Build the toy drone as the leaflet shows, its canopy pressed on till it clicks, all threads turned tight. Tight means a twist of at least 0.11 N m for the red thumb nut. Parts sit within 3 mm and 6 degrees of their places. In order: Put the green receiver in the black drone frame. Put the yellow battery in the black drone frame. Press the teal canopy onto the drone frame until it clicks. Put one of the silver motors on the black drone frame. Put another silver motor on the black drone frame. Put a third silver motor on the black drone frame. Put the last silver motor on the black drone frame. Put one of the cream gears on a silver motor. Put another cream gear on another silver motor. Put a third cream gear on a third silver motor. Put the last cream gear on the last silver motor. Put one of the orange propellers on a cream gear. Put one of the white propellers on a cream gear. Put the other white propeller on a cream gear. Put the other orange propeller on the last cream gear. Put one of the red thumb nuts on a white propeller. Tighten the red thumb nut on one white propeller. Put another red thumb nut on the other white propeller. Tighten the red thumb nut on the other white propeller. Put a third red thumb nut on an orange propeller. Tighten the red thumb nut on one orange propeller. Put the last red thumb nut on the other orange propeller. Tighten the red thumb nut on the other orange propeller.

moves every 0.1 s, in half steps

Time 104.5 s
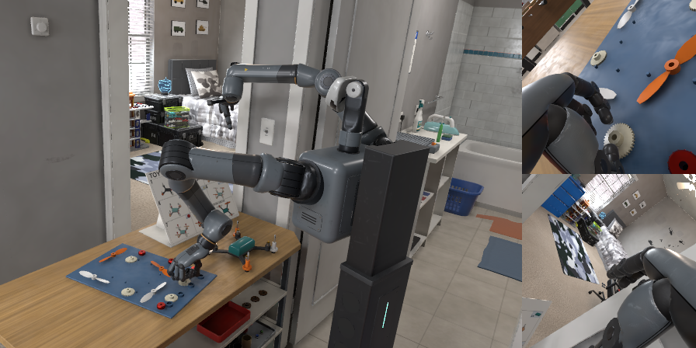C519 R469587679511590542470463588096t517487622i529606623m506607625r482607621e559538623 L453700554500600500583500556012t517473607i526434609m506456575r487460566e449585519

L498516501
L500512500
L500508500
hold
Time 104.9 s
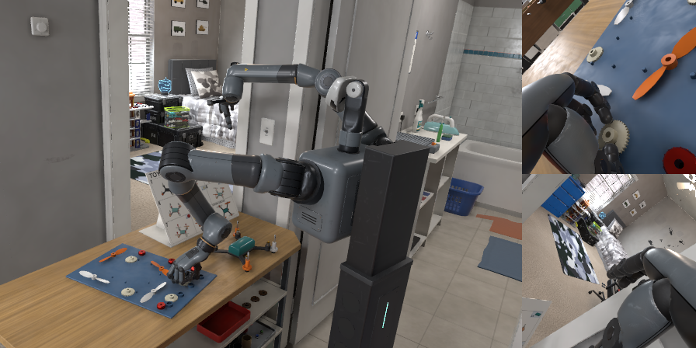C519 R469587679511590542470463588096t517487622i529606623m506607625r482607621e559538623 L453703554500600500583500556012t517473607i526433609m506456575r487460566e449586520

Lt500500501
Li500501500
hold
Lt500498501i500502501
Lt500496501i500504501
L499502498i500505500
Li500505500
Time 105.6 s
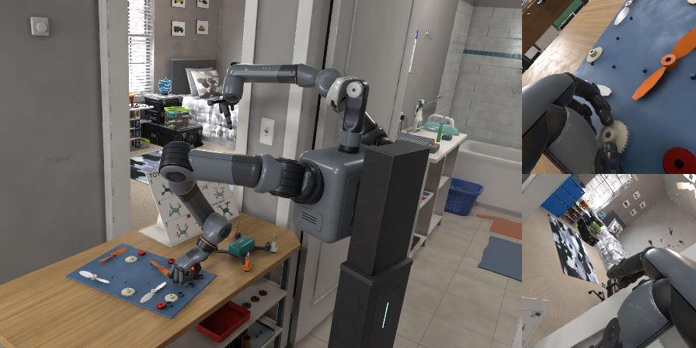C519 R469587679511590542470463588096t517487622i529606623m506607625r482607621e559538623 L453703554500600500583500556007t517470607i525437609m506456575r487460566e449586520

Lt500498500i500499500
hold
Lt500502500i500502500m500500499
Lt500500499i499505498m500500497r500500497
hold
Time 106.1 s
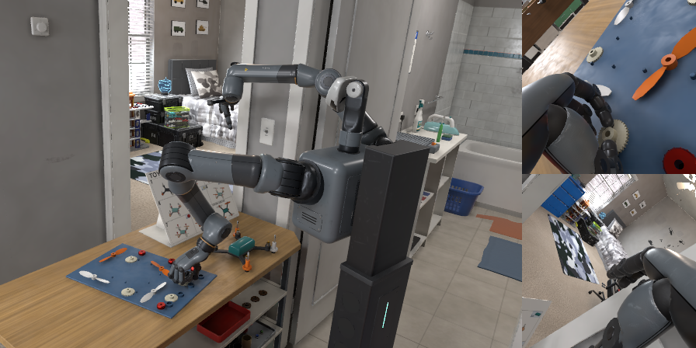C519 R469587679511590542470463588096t517487622i529606623m506607625r482607621e559538623 L453703554500600500583500556005t517469607i525440608m506456574r487460566e449586520

Lt501497499i500505498m500500497r500500497
L502498499m500500497r500500497
L502482499i500503500m500500497r500500497
L502464503500502500500t500496499i499504499m500500497r500500497
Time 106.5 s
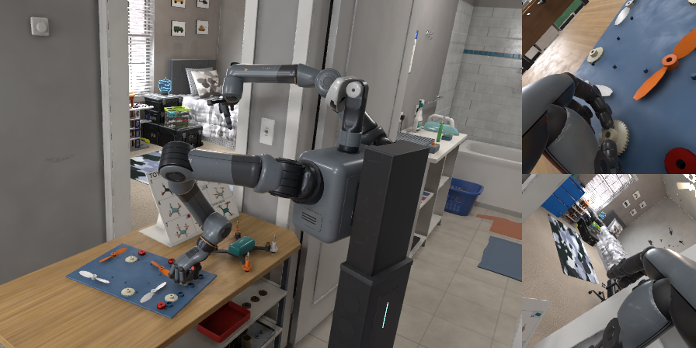C519 R469587679511590542470463588096t517487622i529606623m506607625r482607621e559538623 L453702554500600500583500556004t518469607i525441608m506456570r487460562e449586519

L506442517500506500500m500500497r500500497
L512428537500514500500m500500497
L519426568498530501500t501495499m500500497r500499498
L525432593498544501500
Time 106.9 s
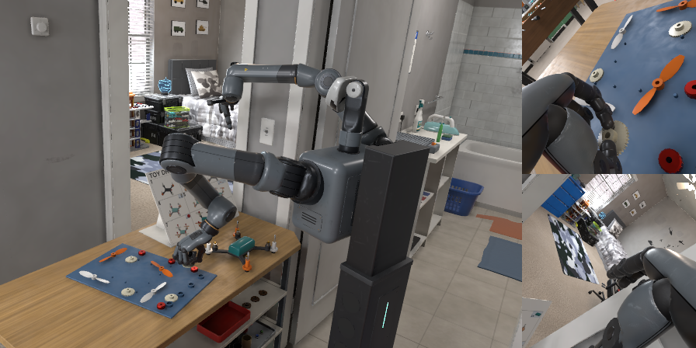C519 R469587679511590542470463588096t517487622i529606623m506607625r482607621e559538623 L455687562500600500589500545003t517469607i525442609m506456567r487460559e451578517

L529444607500552500500m500500497r500499498e503472550
L532458615500558500500e503474562
L532470619499560503500
L531482617501560502500i499505498m500499499r500498499
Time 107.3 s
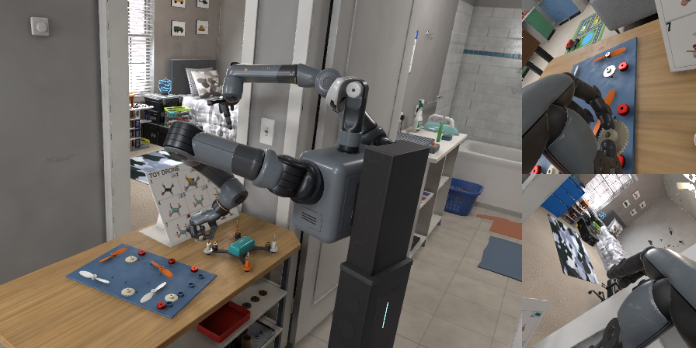C519 R469587679511590542470463588096t517487622i529606623m506607625r482607621e559538623 L462678587500600500600500504003t517468607i525442609m506456564r487459557e451573530

L528500605500552500500
L524514587500540500500
L515528554502524499500
L505534523
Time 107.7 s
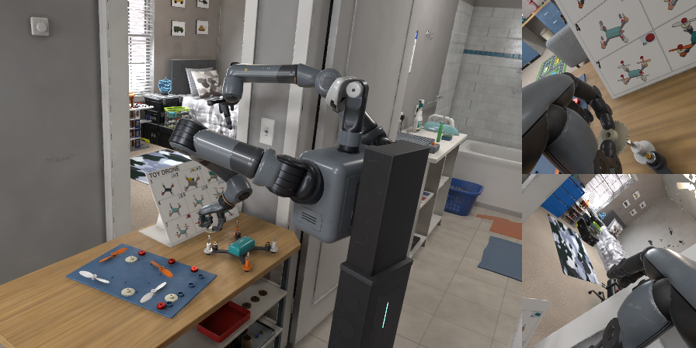C519 R469587679511590542470463588096t517487622i529606623m506607625r482607621e559538623 L467680606500600500596500473003t517468607i525442609m506455563r486457556e452575543

L500524504
L500508500
hold
hold
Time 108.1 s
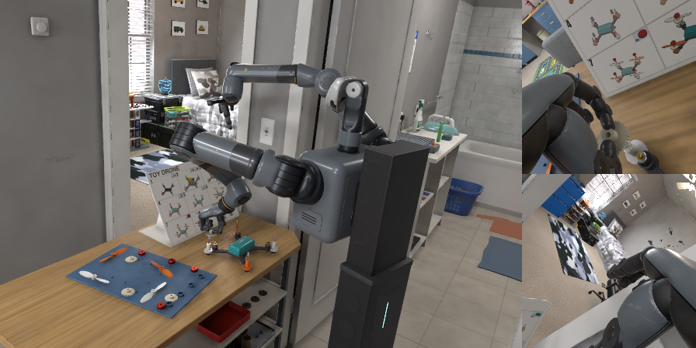C519 R469587679511590542470463588096t517487622i529606623m506607625r482607621e559538623 L467683606500600500596500473003t517468607i525442609m506455563r486457556e452577544

L499504498
L495510496500502500500
L492510495
L493508497
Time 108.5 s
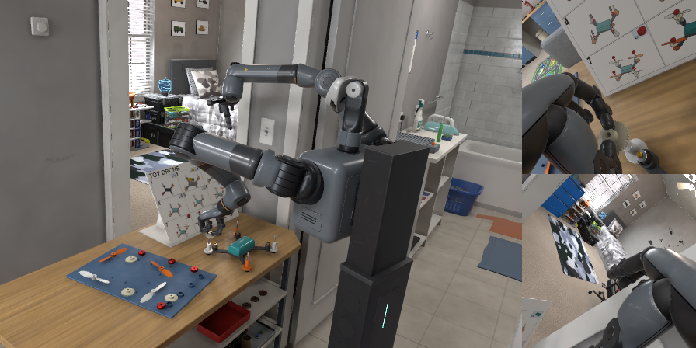C519 R469587679511590542470463588096t517487622i529606623m506607625r482607621e559538623 L466685606500600500596500472003t517468607i525442609m506455563r486457556e452578544

L493508497
L495510496
L499510498
L500510500
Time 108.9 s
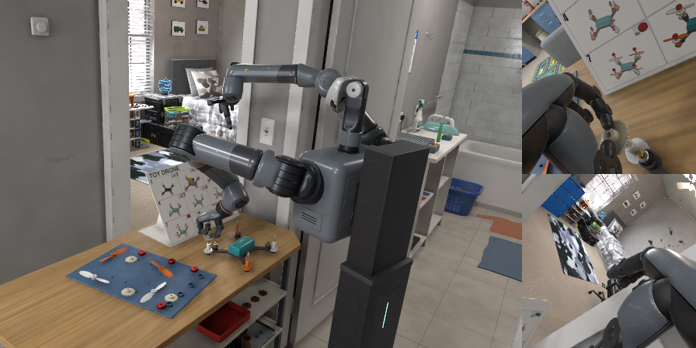C519 R469587679511590542470463588096t517487622i529606623m506607625r482607621e559538623 L465687605500600500596500472003t517468607i525442609m506455563r486457556e452579544

L500506500
hold
hold
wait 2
L500506500
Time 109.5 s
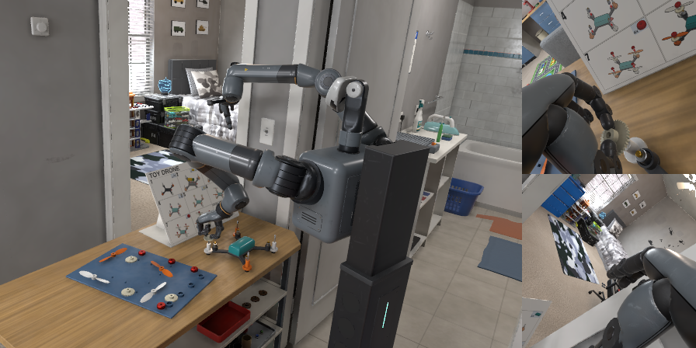C519 R469587679511590542470463588096t517487622i529606623m506607625r482607621e559538623 L465688605500600500596500472003t517468607i525442609m506455563r486457556e452579544

L502512499
L503518501
L503520501
L502518499
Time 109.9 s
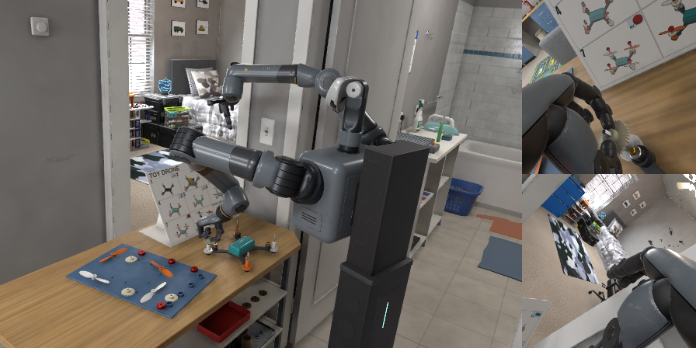C519 R469587679511590542470463588096t517487622i529606623m506607625r482607621e559538623 L465691605500600500596500472003t517468607i525442609m506455563r486457556e452582546

L500514500
L500510500
L500508500
hold
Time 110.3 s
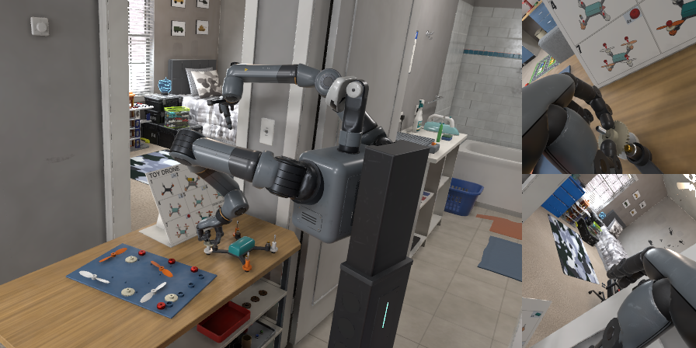C519 R469587679511590542470463588096t517487622i529606623m506607625r482607621e559538623 L465694605500600500596500472003t517468607i525442609m506455563r486457556e452583547

L502504499498500501500
hold
hold
Lt501497499i500504498
L500502500500498500500t500499500i500501500
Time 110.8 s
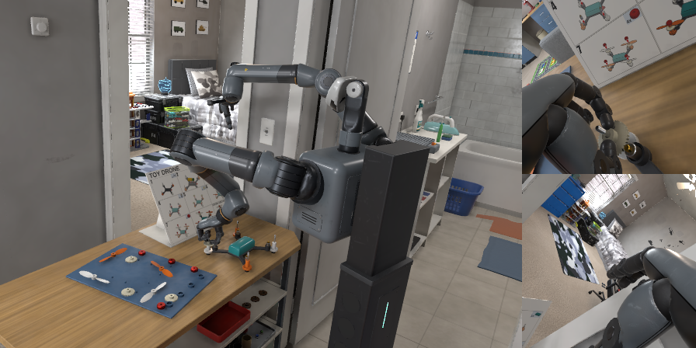C519 R469587679511590542470463588096t517487622i529606623m506607625r482607621e559538623 L465694605500600500596500472003t517468607i525442609m506455563r486457556e452583547

Lt500501500i500499500
L502502499500502500500t500501500
L501500497t500502500i500498500
L499492498t500503500i500497500
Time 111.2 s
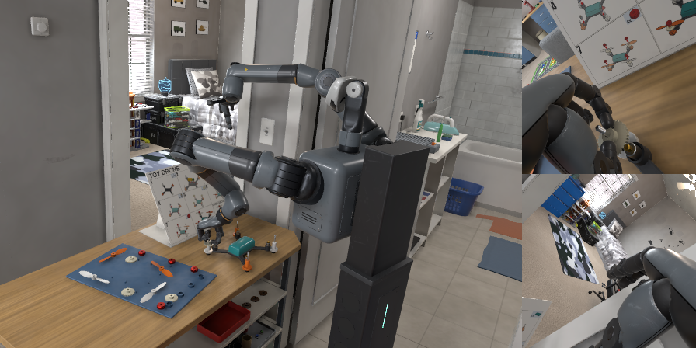C519 R469587679511590542470463588096t517487622i529606623m506607625r482607621e559538623 L465693605500600500596501472006t517470607i525440609m506455563r486457556e452583547

L498478494t500506501i501493500m500501502r500501502
L495466482500498500500t501503501m500501506r500502505
L488466451500494500500i500496500r500503506
L480474420500490500500m500500506r500502507e494468430
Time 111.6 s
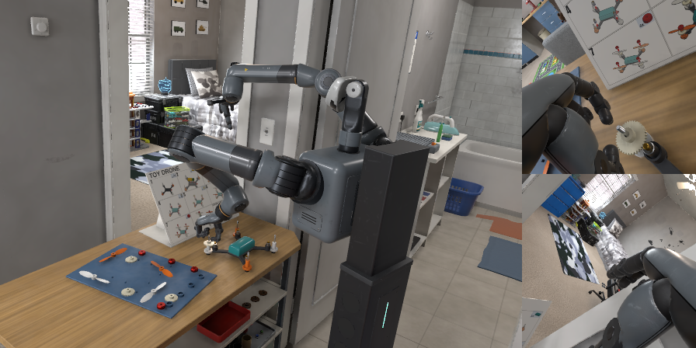C519 R469587679511590542470463588096t517487622i529606623m506607625r482607621e559538623 L464688600500600500596500474013t517474608i526434609m506456568r487459560e451579540

L471482398500486500500m500500506r500501505
L469490383499484498500m500500505r500500504
L468498378499482498500
L470504377500482500500m500500502
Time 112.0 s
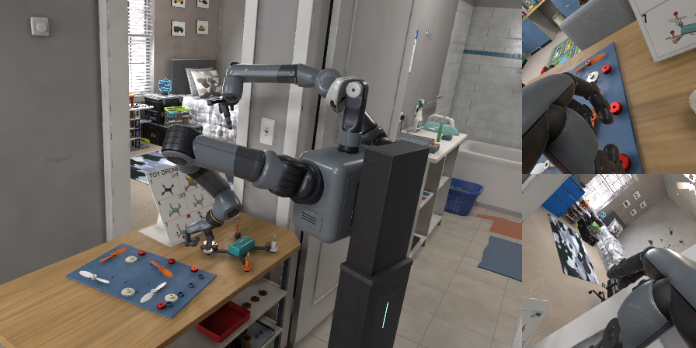C519 R469587679511590542470463588096t517487622i529606623m506607625r482607621e559538623 L458685576500600500599500485012t517474608i526434609m506456574r487460566e452574517

L470508377500482500500m500500501e536508362
L470510377498482501500e553516358
L469516375498482501500e567512370
L469522380498484501500
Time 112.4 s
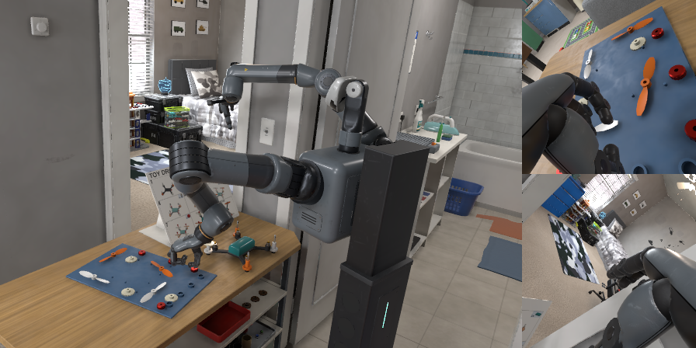C519 R469587679511590542470463588096t517487622i529606623m506607625r482607621e559538623 L451687549500600501600500499012t517474608i526434609m506456575r487460566e463576487

L473528397500486500500
L478532417499490498500
L486536447497494499500
L491536475
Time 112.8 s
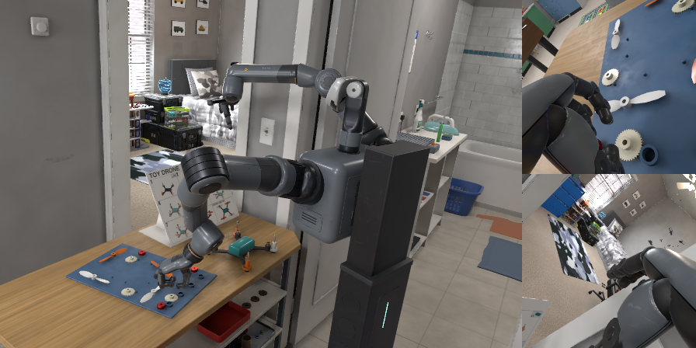C519 R469587679511590542470463588096t517487622i529606623m506607625r482607621e559538623 L447694531500600500600500507012t517474608i526434609m506456575r487460566e471576477

L496522493
L500506500
hold
hold
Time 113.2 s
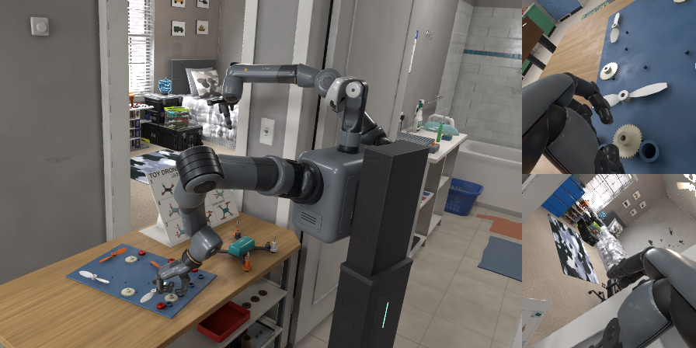C519 R469587679511590542470463588096t517487622i529606623m506607625r482607621e559538623 L446697530500600500600500507012t517474608i526434609m506456575r487460566e469577480

hold
hold
L500508504
L500514507
